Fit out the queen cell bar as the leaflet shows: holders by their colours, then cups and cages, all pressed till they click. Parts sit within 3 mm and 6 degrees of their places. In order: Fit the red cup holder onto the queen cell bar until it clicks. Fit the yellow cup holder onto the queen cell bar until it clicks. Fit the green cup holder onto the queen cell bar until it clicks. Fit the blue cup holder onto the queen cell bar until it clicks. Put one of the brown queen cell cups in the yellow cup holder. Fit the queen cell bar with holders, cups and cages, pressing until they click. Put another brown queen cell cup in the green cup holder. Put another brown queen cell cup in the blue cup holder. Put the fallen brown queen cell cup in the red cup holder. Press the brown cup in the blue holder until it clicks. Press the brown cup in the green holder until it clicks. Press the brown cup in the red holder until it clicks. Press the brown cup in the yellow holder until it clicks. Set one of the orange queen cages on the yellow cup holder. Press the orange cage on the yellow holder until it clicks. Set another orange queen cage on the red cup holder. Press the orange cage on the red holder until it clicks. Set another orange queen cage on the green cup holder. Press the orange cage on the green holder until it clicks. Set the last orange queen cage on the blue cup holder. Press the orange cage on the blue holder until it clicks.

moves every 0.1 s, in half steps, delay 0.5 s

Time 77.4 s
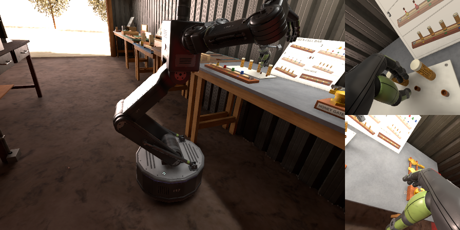C527 R622511473500600500598500520096t515488623i521606624m504606625r487607622l472604602e573499405 L667563582504598521430518431018t515470624i524437626m507436626r490460566l478461560e582504595

L502524496
L501530498
L499526502
L497520501
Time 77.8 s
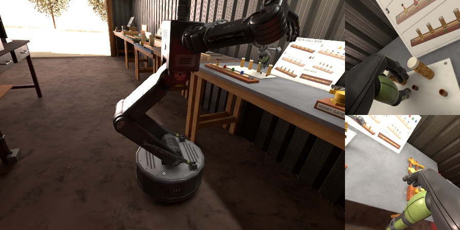C527 R622511473500600500598500521096t515488623i521606624m504606625r487607622l472604602e573499405 L667565583504597522431519430018t515470624i524437626m507436626r490460566l478461560e583505594

L497512501
hold
hold
L497498501t500495500i500506500m500506500
